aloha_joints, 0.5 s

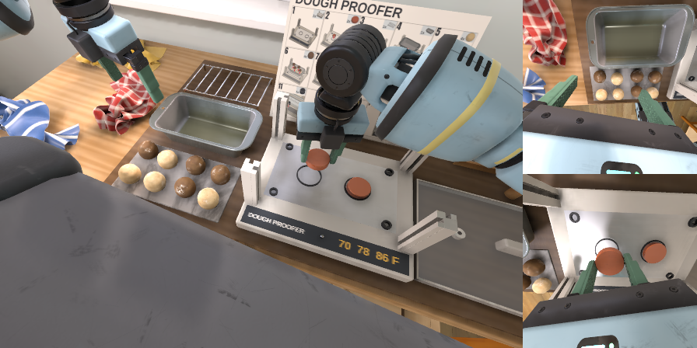R joints 107 5 -84 83 81 -95 57, 489 42 113, 1 0 -100, 35 -94 0, 49. L joints 112 77 -73 113 94 -99 26, 433 414 214, 8 -2 -100, -17 -99 0, 110. Torso joints 427. Base. Head 24 57. Camera 167 29 502, 50 22 -84, 40 -91 0
[1.961, 1.351, -1.275, 1.978, 1.633, -1.735, 0.459, 1.00, 1.867, 0.087, -1.458, 1.445, 1.422, -1.650, 0.990, 0.44, 0.427, 0.000, 0.000, 0.000, 0.416, 0.990]

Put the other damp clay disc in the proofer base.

[1.960, 1.352, -1.275, 1.978, 1.633, -1.734, 0.458, 1.00, 1.805, 0.071, -1.494, 1.430, 1.363, -1.598, 0.993, 0.41, 0.427, 0.000, 0.000, 0.000, 0.415, 0.990]
